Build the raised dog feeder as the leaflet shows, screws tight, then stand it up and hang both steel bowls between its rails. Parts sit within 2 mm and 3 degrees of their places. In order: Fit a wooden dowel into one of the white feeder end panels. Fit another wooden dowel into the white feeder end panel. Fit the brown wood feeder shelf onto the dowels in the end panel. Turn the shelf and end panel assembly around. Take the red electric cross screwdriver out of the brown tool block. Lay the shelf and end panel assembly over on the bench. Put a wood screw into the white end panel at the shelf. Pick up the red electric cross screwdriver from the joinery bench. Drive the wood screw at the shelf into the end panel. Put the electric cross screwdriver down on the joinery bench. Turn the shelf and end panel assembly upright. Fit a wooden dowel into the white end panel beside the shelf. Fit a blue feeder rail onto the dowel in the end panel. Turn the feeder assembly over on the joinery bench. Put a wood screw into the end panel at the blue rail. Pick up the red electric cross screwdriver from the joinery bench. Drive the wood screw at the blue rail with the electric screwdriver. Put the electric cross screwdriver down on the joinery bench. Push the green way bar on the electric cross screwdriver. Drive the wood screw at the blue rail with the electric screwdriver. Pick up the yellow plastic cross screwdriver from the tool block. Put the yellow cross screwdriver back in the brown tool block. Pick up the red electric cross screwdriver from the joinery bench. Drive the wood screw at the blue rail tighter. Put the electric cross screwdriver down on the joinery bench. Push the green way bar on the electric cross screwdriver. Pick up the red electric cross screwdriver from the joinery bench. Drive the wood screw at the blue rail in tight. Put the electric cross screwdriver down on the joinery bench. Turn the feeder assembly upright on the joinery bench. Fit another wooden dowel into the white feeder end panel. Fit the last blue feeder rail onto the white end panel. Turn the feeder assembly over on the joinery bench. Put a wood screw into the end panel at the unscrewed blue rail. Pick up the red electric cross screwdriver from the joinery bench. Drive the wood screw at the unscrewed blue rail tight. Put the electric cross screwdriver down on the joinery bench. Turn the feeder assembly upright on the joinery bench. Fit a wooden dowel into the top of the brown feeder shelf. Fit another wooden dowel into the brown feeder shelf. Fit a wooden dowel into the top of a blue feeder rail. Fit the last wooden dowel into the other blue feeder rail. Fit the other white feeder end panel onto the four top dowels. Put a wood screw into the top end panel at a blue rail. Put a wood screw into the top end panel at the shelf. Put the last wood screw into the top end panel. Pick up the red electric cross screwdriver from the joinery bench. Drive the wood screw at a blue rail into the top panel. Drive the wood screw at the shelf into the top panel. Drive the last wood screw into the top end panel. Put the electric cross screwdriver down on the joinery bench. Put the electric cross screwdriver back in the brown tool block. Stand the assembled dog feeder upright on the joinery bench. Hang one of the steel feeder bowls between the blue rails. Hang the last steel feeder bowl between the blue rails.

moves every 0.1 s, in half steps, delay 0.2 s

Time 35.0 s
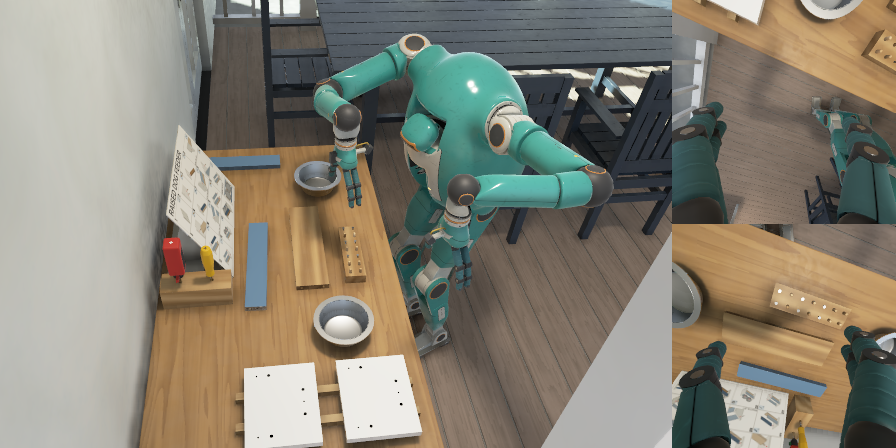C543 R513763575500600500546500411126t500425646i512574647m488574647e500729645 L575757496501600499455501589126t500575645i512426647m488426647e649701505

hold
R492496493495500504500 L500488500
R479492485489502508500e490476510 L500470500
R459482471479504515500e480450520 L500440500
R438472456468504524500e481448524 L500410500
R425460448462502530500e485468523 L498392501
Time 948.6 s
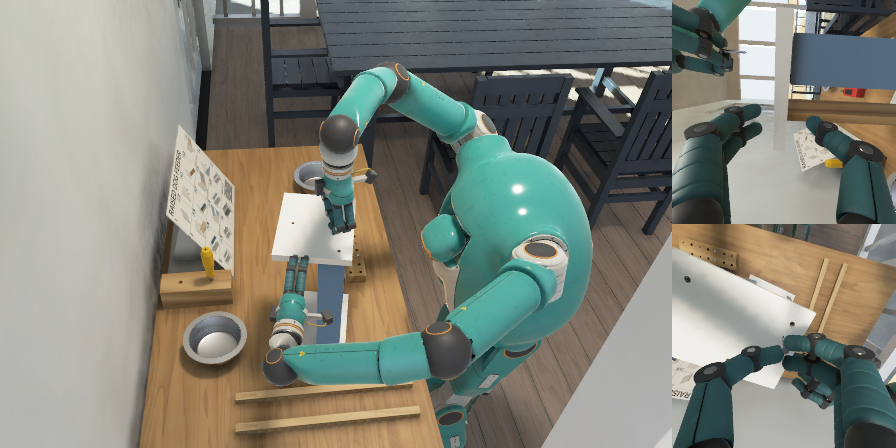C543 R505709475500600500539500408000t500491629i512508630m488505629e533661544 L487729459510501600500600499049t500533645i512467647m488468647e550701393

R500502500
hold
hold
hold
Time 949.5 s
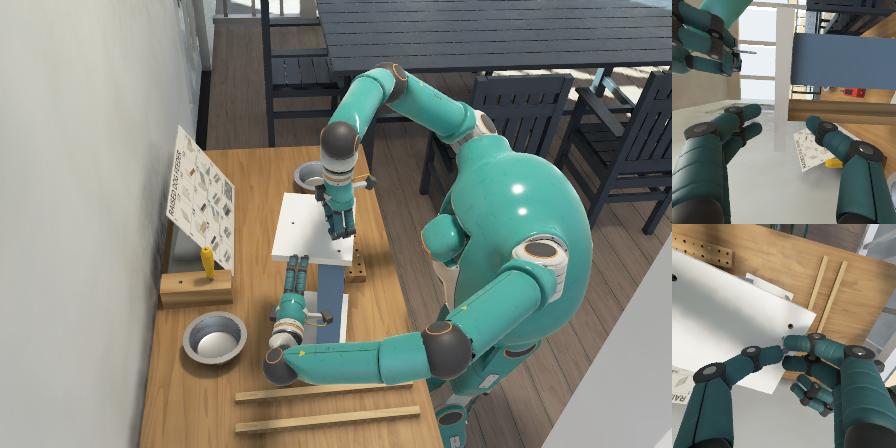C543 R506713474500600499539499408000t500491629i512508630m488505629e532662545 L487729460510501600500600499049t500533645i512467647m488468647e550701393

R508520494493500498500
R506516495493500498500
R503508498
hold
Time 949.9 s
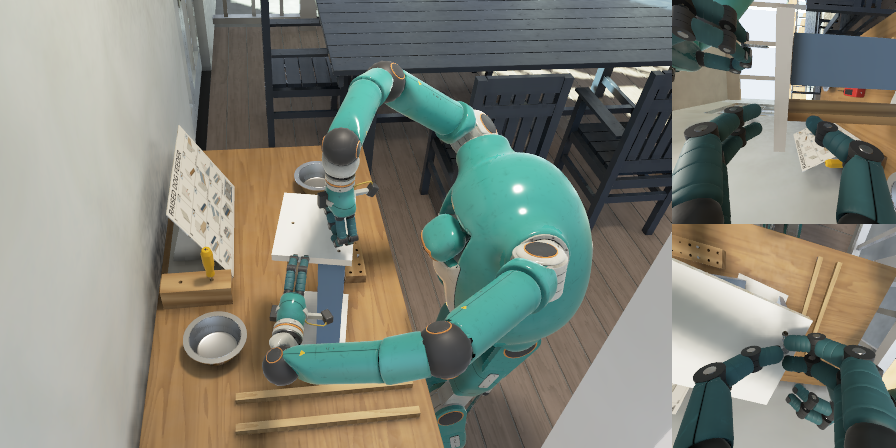C543 R507717473502600495539494408000t500491629i512508630m488505629e531662547 L487729460510501600500600499049t500533645i512467647m488468647e550701394

hold
hold
R500500500
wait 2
R500502500
hold
R500504500
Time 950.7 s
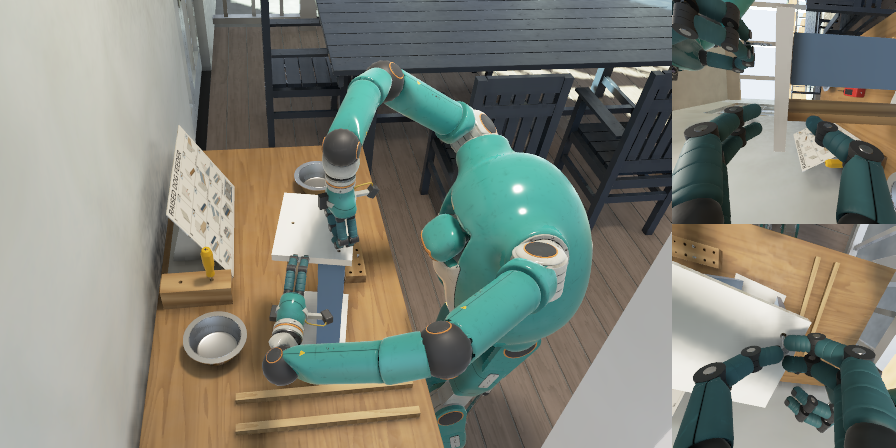C543 R508717473502600493539493408000t500491629i512508630m488505629e531663548 L487729460510501600500600499049t500533645i512467647m488468647e550701394

R500506500
R499506498
R497506500
R497506500
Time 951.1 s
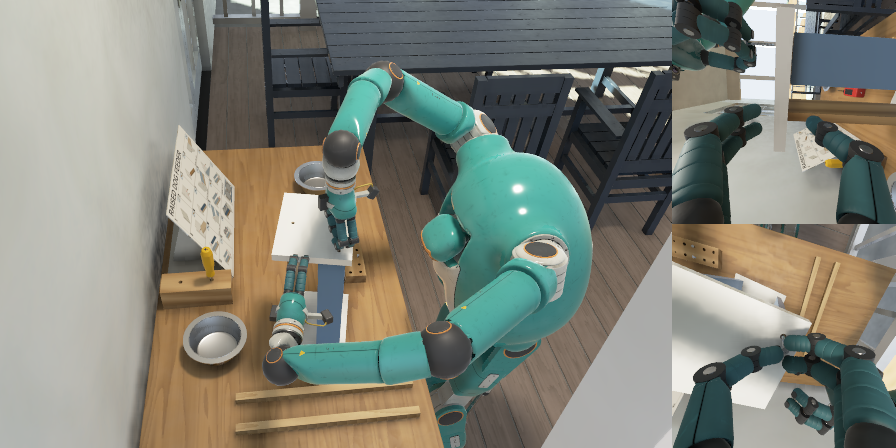C543 R508718473502600493539493408000t500491629i512508630m488505629e530663548 L487729460510501600500600499049t500533645i512467647m488468647e550701394

R499506498
R500504500
R500504500
hold
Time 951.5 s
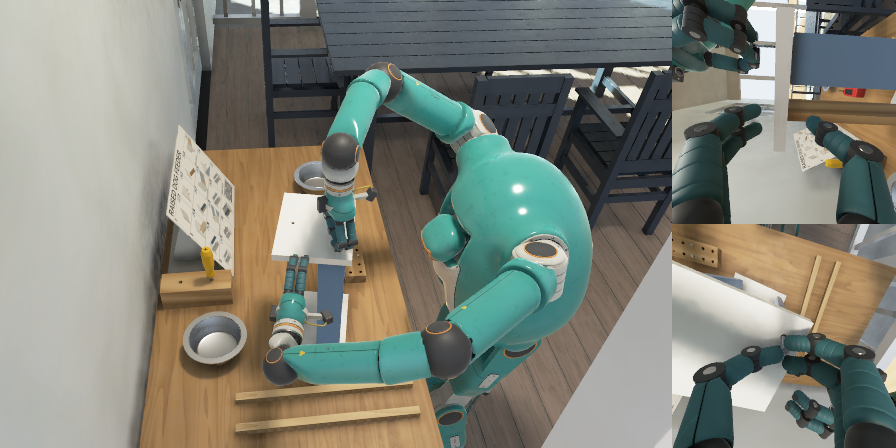C543 R507719473502600493539493408000t500491629i512508630m488505629e530664548 L487729460510501600500600499049t500533645i512467647m488468647e550701394

R500502500
hold
hold
hold
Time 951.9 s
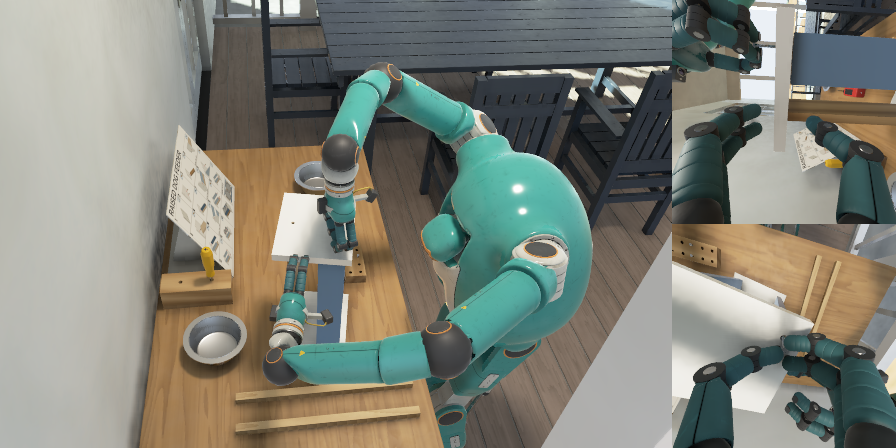C543 R507720473502600493539493408000t500491629i512508630m488505629e530664548 L487729460510501600500600499049t500533645i512467647m488468647e550701394

R502502499
R502506499
R501510502
R501510502
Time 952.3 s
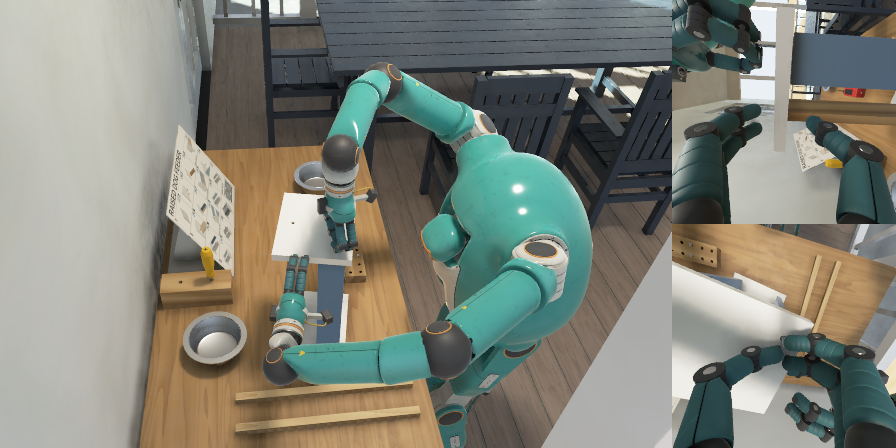C543 R507720473502600493539493408000t500491629i512508630m488505629e530664548 L487729460510501600500600499049t500533645i512467647m488468647e550701394

R500508500
R500506500
R500504500
hold
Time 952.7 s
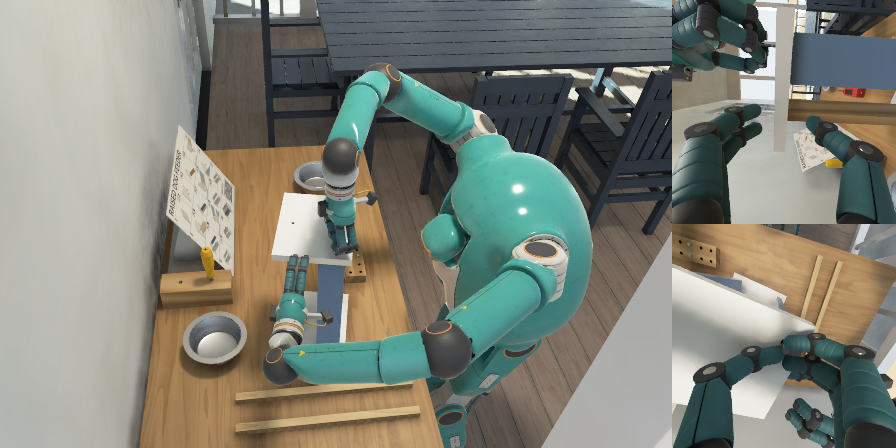C543 R508722473502600493539493408000t500491629i512508630m488505629e529664548 L487729460510501600500600499049t500533645i512467647m488468647e550701394

hold
Ri500499499
Rt500500499i500499500
Rt500498500i500501500m500502500
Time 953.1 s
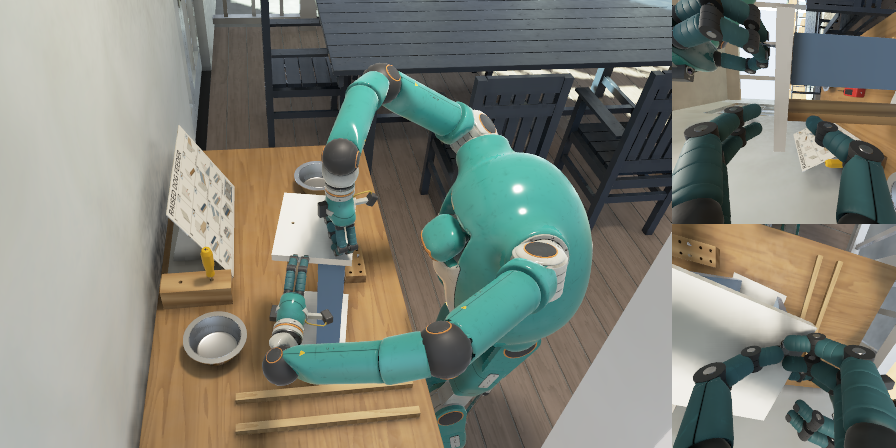C543 R507723473502600493539493408000t500491629i512508630m488505629e529664548 L487729460510501600500600499049t500533645i512467647m488468647e550701394

Rt500497500i500503500m500503500
Rt500496500i500504500m500505500
Rt500495500i500506500m500507500
Rm500507501
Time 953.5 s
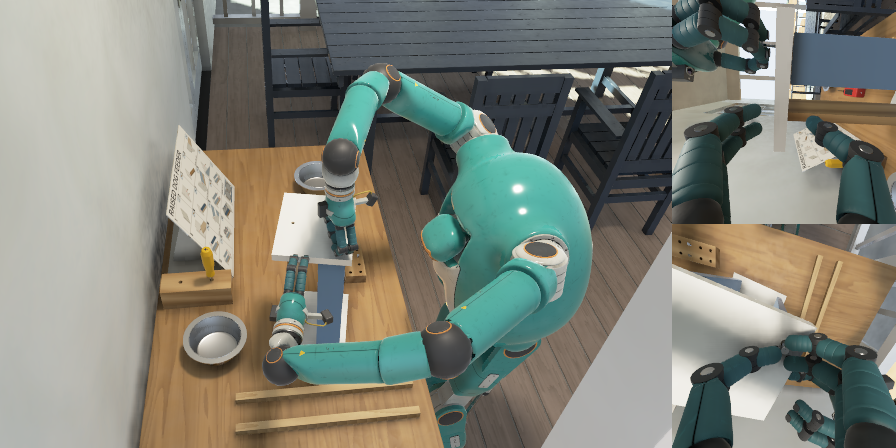C543 R508723473502600493539493408003t500488629i512510630m488507629e529664548 L487729460510501600500600499049t500533645i512467647m488468647e550701394

Ri500503500
hold
hold
Rt500500501
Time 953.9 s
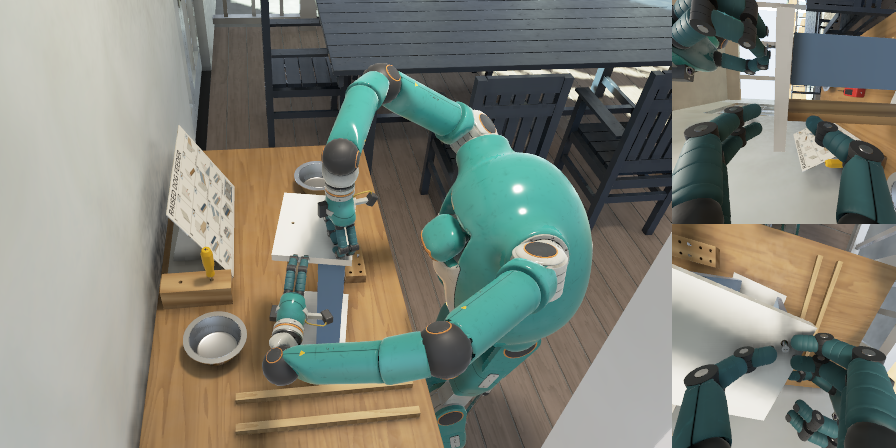C543 R508723473502600493539493408013t500484629i512515631m488514630e529664548 L487729460510501600500600499049t500533645i512467647m488468647e550701394

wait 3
R500498500
R500494500
R500486500
R500476500
R500476500
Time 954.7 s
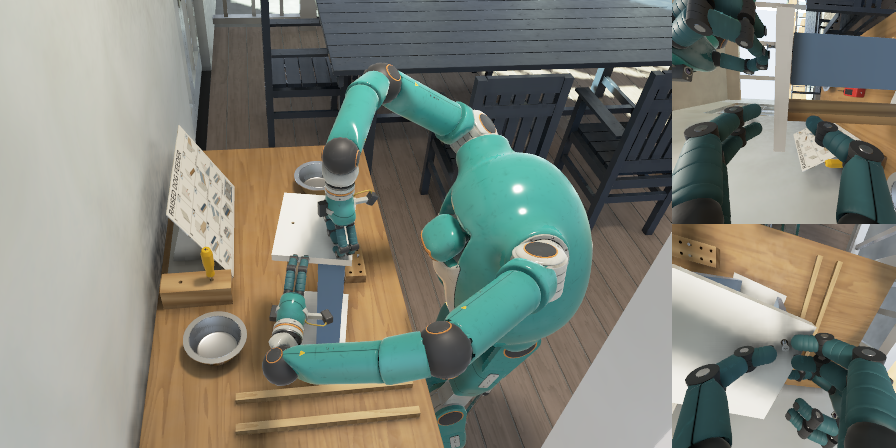C543 R508722473502600493539493408013t500484630i512515631m488515630e529664548 L487729460510501600500600499049t500533645i512467647m488468647e550701394

R502484499
R500492500
R500496500
hold
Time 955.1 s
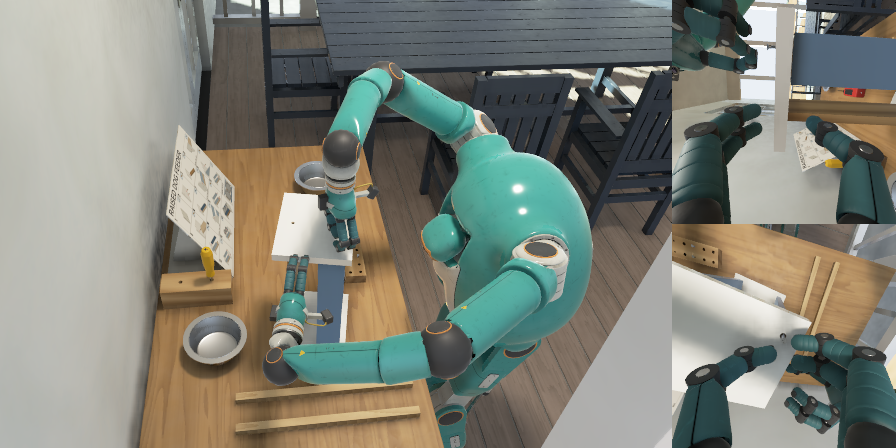C543 R508718473502600493539493408013t500484630i512515631m488515630e530663548 L487729460510501600500600499049t500533645i512467647m488468647e550701394

hold
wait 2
R502490516500496500500t500501500i500499500m500499501
R506478535501492502500
R512458563500486503500
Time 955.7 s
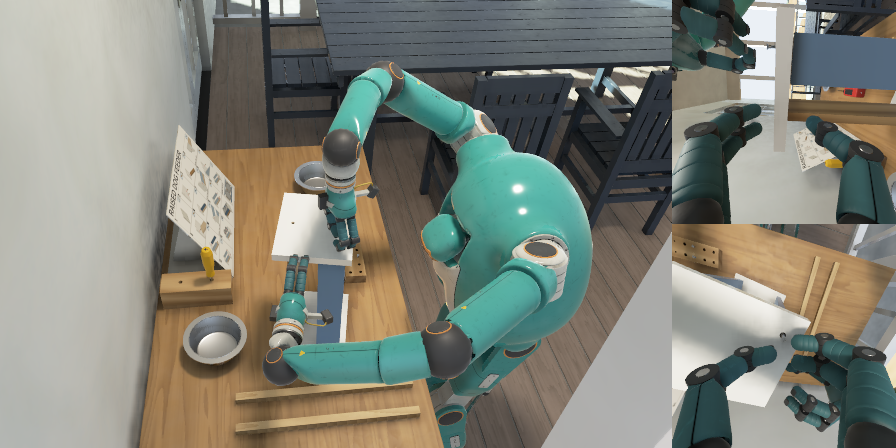C543 R508717473502600493539493408013t500484630i512515631m488515630e531662549 L487729460510501600500600499049t500533645i512467647m488468647e550701394

R518444586498480504500
R521434599496478505500
R520438605498478504500
R514458604498484501500
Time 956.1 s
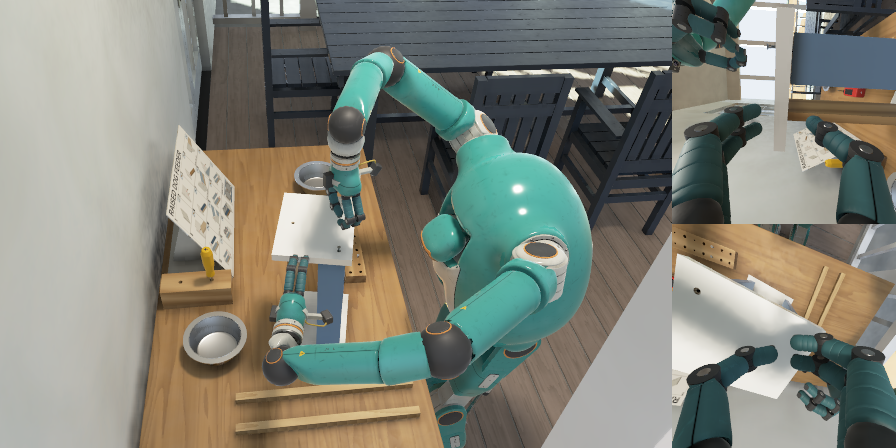C543 R510709485500600493548493413012t500485630i512514631m488514631e532658561 L487729459510501600500600499049t500533645i512467647m488468647e550701394

R506486600497492500500
R495526598496502498500
R487558597496510495500
R482576597495514494500
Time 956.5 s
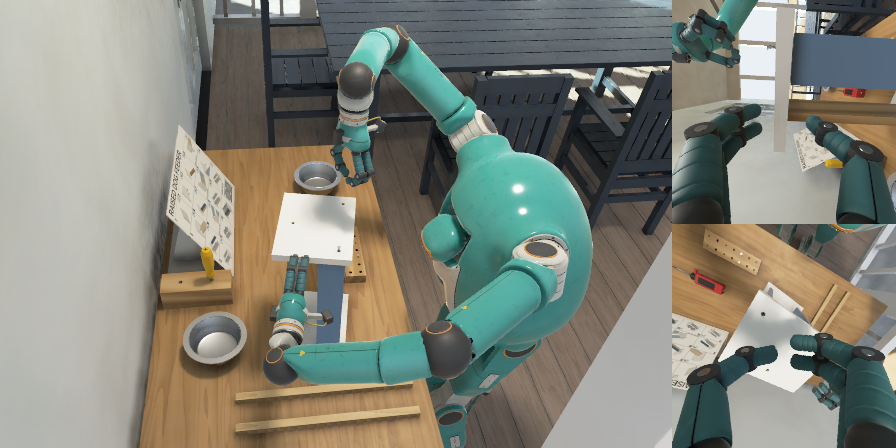C543 R513700507499599490558492419012t500485630i512514631m488514631e536656583 L487729460510501600500600499049t500533645i512467647m488468647e550701394

R483578595495516494500
R486582589496516495500e525540581
R491586579499512496500
R503596558505502496500
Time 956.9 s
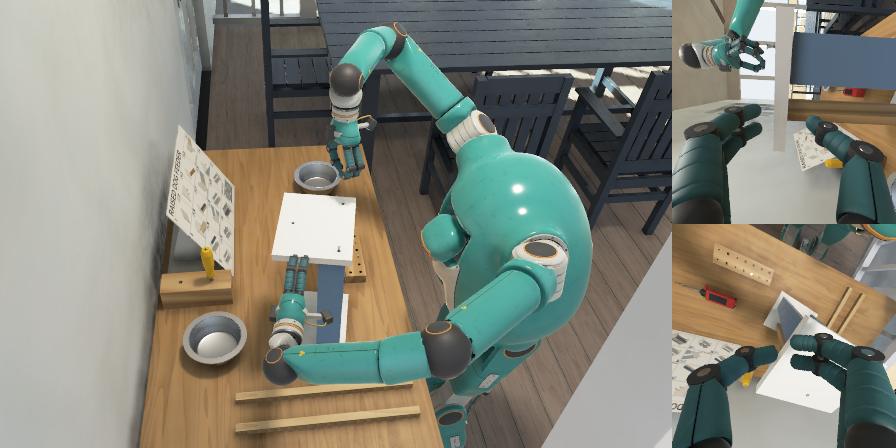C543 R509715528501599486550487414012t500485630i512514631m488514631e539665605 L487729460510501600500600499049t500533645i512467647m488468647e550701394

R515606534510492497500
R525614517515486497500
R529618506518482497500e468526484
R531618505516482498500e465526476
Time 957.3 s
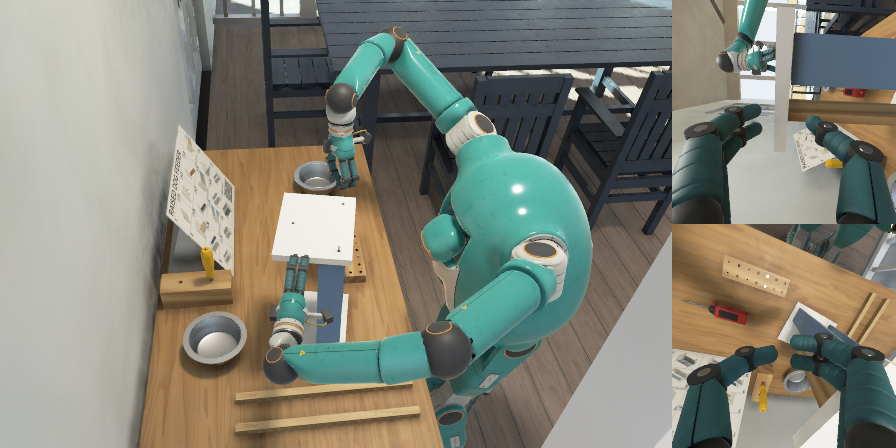C543 R510736541503599489548488413012t500485630i512514631m488514631e541673615 L487729460510501600500600499049t500533645i512467647m488468647e550701393

R532618506514484499500e464530474
R532620514510490500500
R529618519505496504500
R526616525499498506500
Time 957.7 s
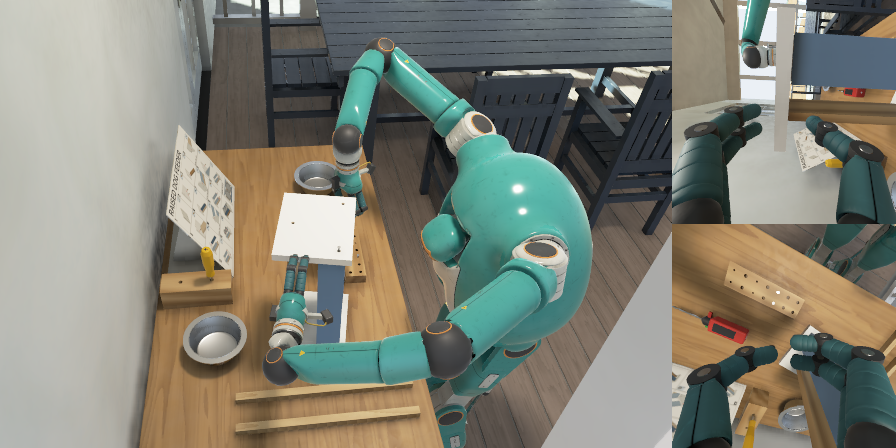C543 R516761543506600501558498419012t500485630i512514631m488514631e533680611 L487729460510501600500600499049t500533645i512467647m488468647e550701394

R526612525495500506500
R523598525495502506500e493550510
R519578519496502505500e492540506
R511550512e495528504
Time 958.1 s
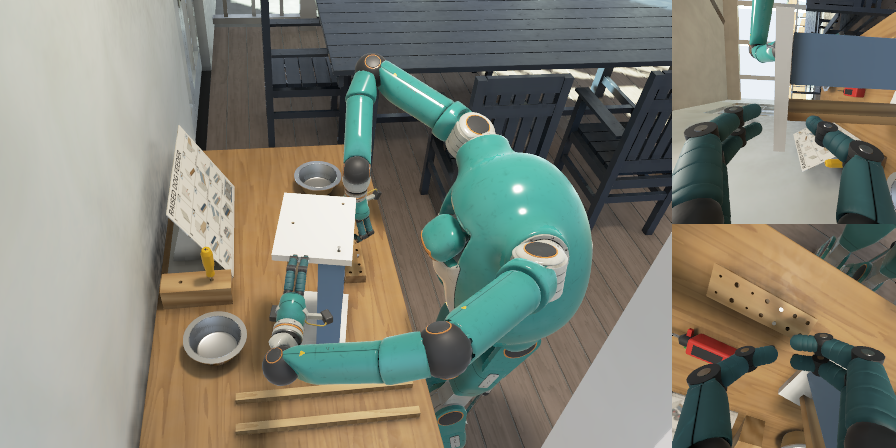C543 R522787548503600502560500420012t500485630i512514631m488514631e529692612 L487729460510501600500600499049t500533645i512467647m488468647e550701394

R508532507
R502514503
R501506502
hold
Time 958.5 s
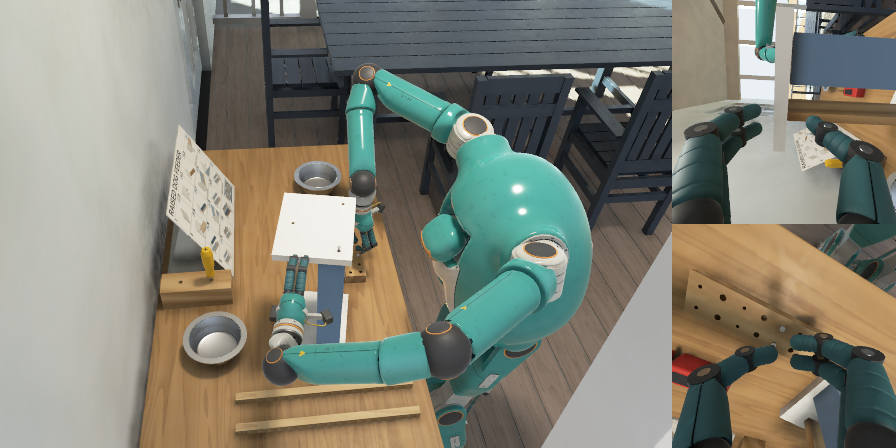C543 R525800551501600500559500419012t500485630i512514631m488514631e528699612 L487729460510501600500600499049t500533645i512467647m488468647e550701393

hold
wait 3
R498508501
R498516501498500501500
R500530500
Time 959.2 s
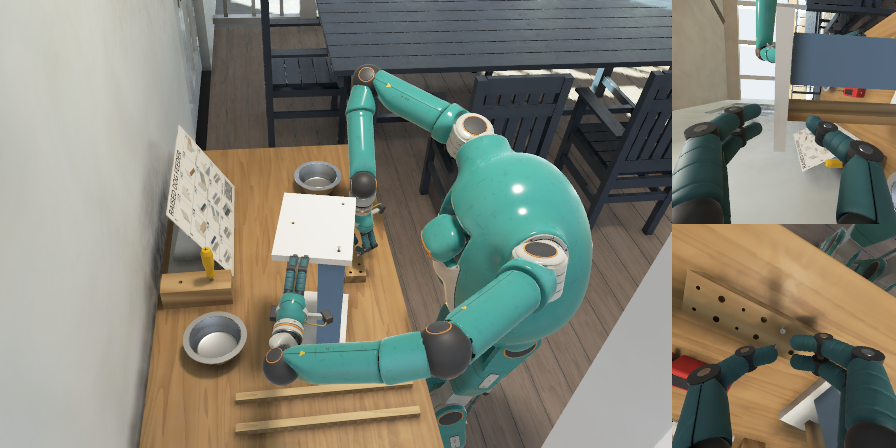C543 R525800551501600500559500419012t500485630i512514631m488514631e528699612 L487729460510501600500600499049t500533645i512467647m488468647e550701393

R499538498
R500538500501500502500
R498532501
R500524500
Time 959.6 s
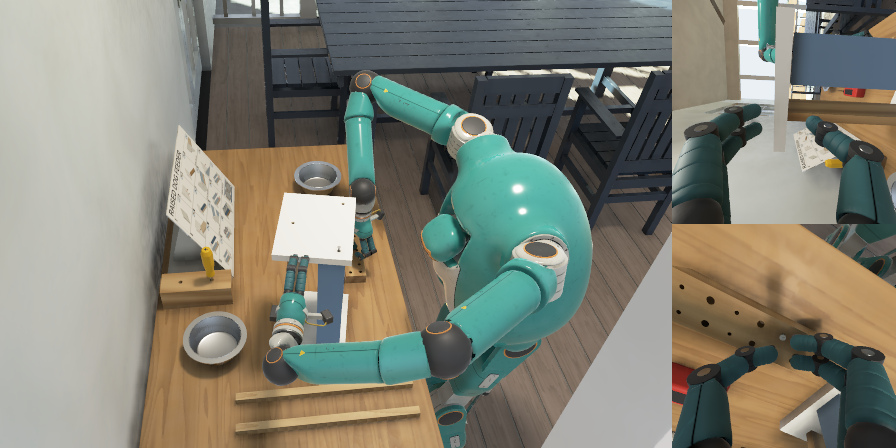C543 R525808551500600500559500419012t500485630i512514631m488514631e526704611 L487729460510501600500600499049t500533645i512467647m488468647e550701393

R500518500
R500510500e496502495
R500506500
hold
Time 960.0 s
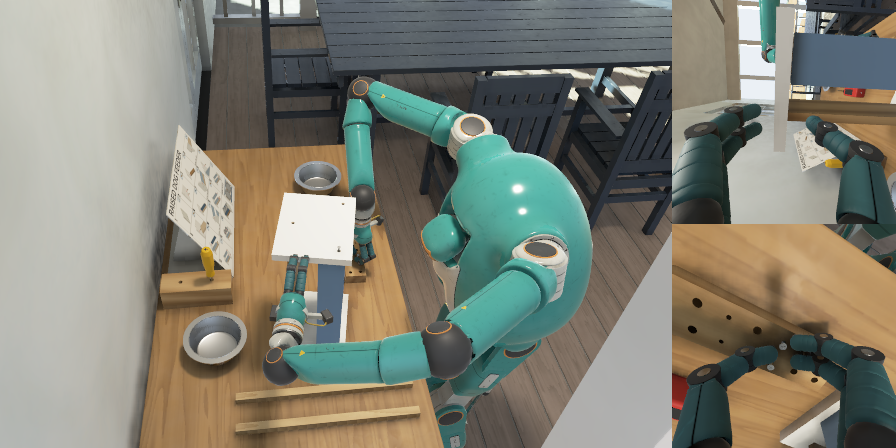C543 R525812551500600500559500419012t500485630i512514631m488514631e525707610 L487729460510501600500600499049t500533645i512467647m488468647e550701393

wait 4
R499500498
R497502500
R497504500
R500504500
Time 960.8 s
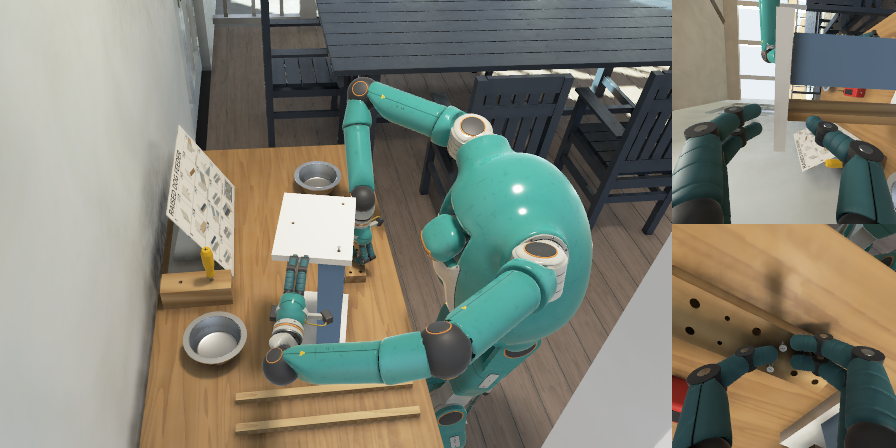C543 R525812551500600500559500419012t500485630i512514631m488514631e525707610 L487729460510501600500600499049t500533645i512467647m488468647e550701393

R500504500
Rm500501500
hold
hold
Rt500505500i500495500m500495500
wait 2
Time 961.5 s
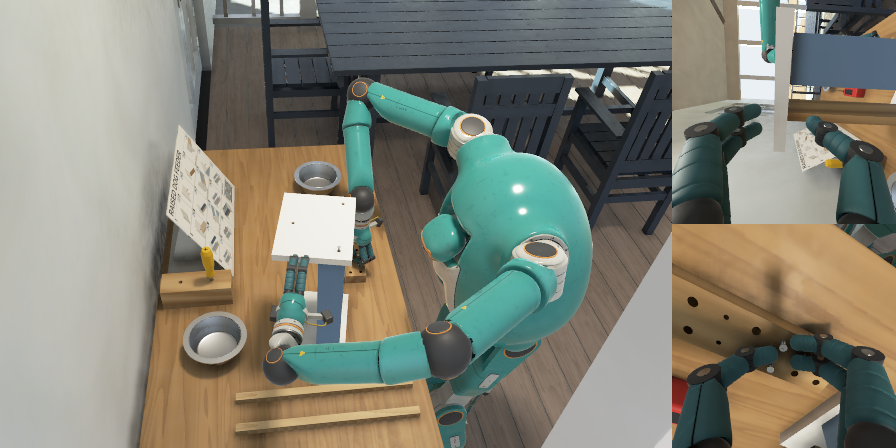C543 R524813551499600500559500419011t500485629i512514630m488514630e525708610 L487729460510501600500600499049t500533645i512467647m488468647e550701394

Rt500504500i500495500m500495500
R500502500t500499500i500500501m500495500
Rm500498500
Rt500500499i500499499m500500499
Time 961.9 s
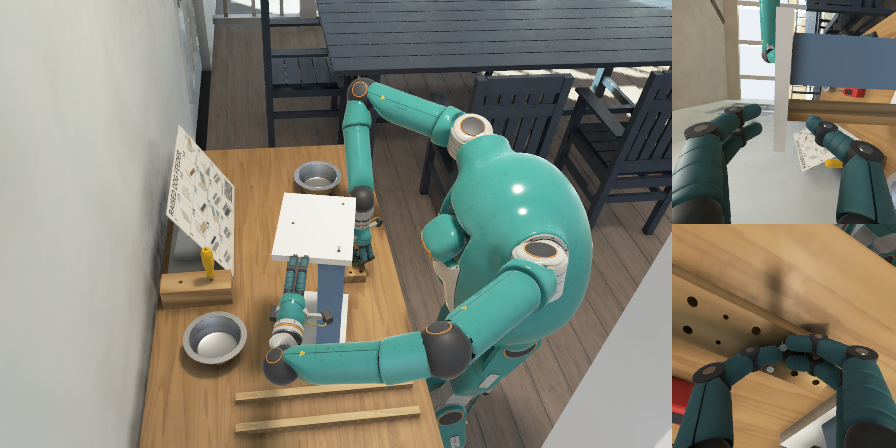C543 R524813551499600500559500419002t500490629i512509630m488508630e525708610 L487729460510501600500600499049t500533645i512467647m488468647e550701394

Rt500503498i500498499
hold
Rt500503499m500499500
hold
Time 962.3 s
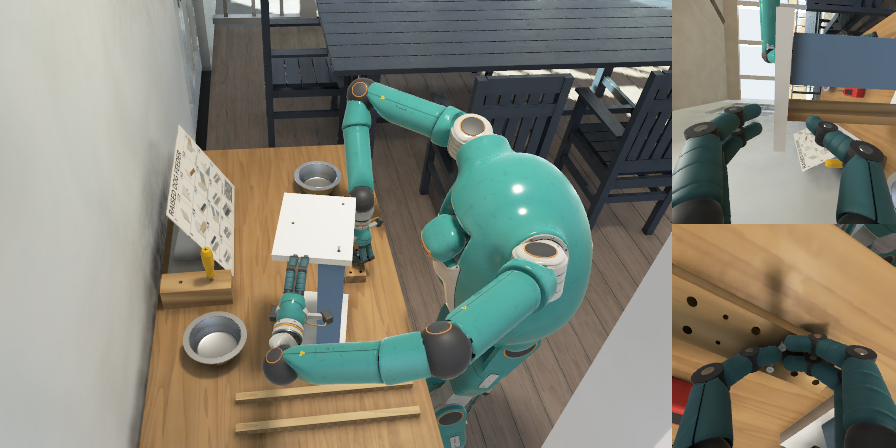C543 R524813551500600500559500419000t500490628i512509630m488506629e525708609 L487729460510501600500600499049t500533645i512467647m488468647e550701393

hold
Ri500497500
R500500500
hold
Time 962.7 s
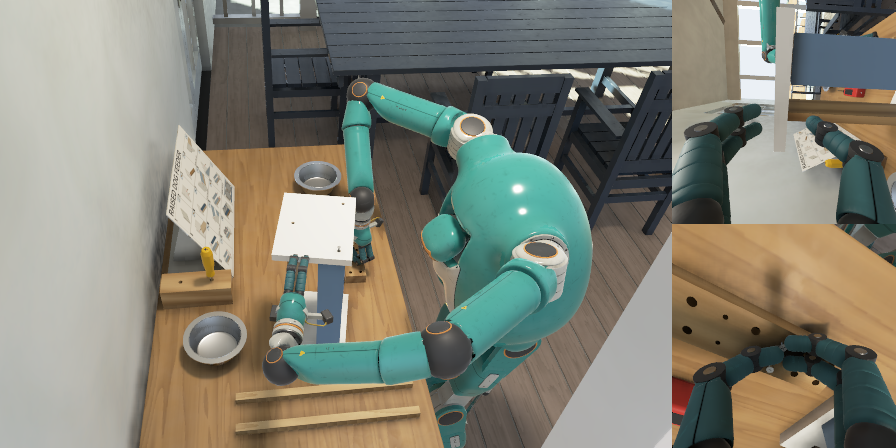C543 R524813551500600500559500419000t500491628i512509630m488506630e525708609 L487729460510501600500600499049t500533645i512467647m488468647e550701393

R500498500i500497499
R500494500
R500492500
R500488500t500501500
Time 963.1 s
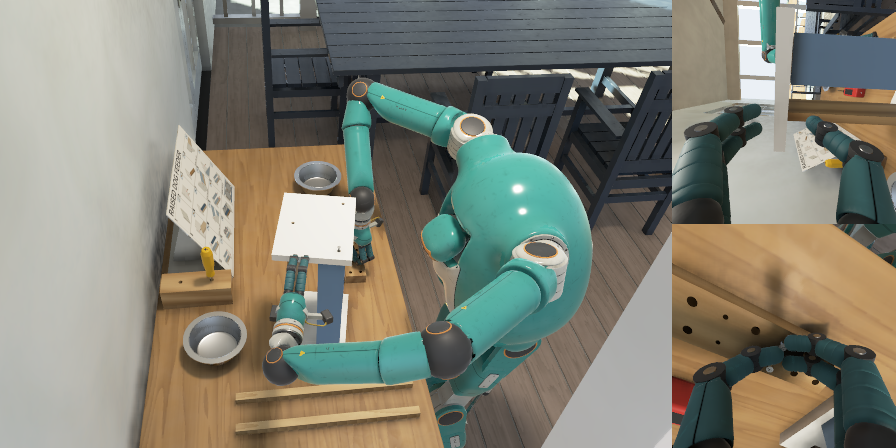C543 R524812551500600500559500419000t500491629i512509631m488505630e525708609 L487729460510501600500600499049t500533645i512467647m488468647e550701393

R500488500
R500490500
R500494500
hold
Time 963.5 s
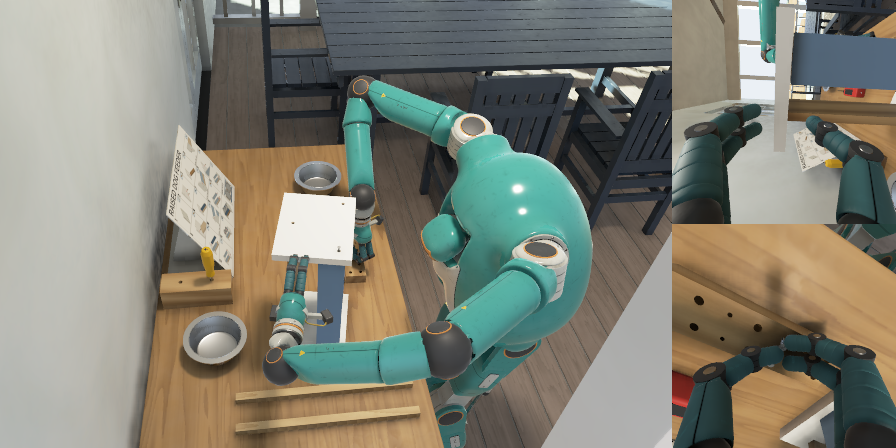C543 R524810551499600500559500419000t500491629i512508631m488505630e525706610 L487729460510501600500600499049t500533645i512467647m488468647e550701393

hold
hold
R500500500
R500498500
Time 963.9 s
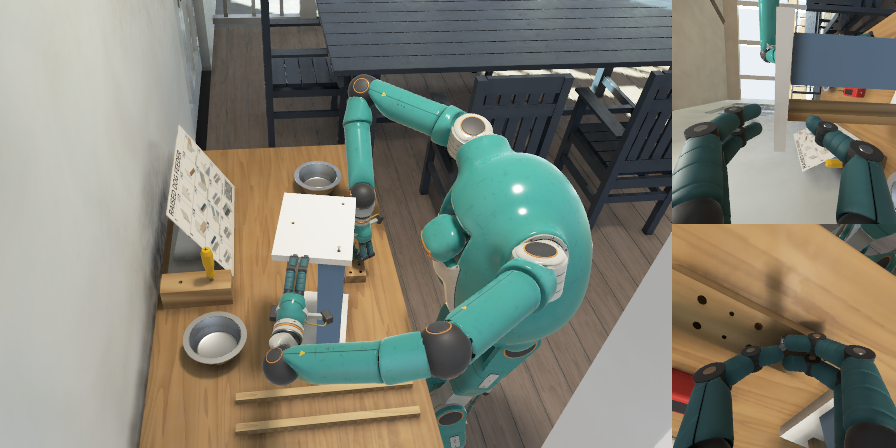C543 R524809551499600500559500419000t500491629i512508631m488505630e525706610 L487729460510501600500600499049t500533645i512467647m488468647e550701393

R500494500
R500492500
R500492500
R500494500
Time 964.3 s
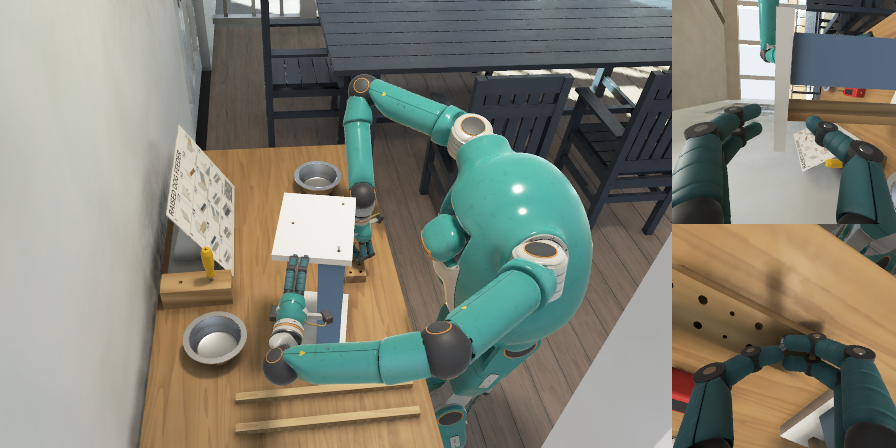C543 R524809551500600500559500419000t500491629i512508631m488505630e525705611 L487729460510501600500600499049t500533645i512467647m488468647e550701393

R500496500
R500496500
hold
hold
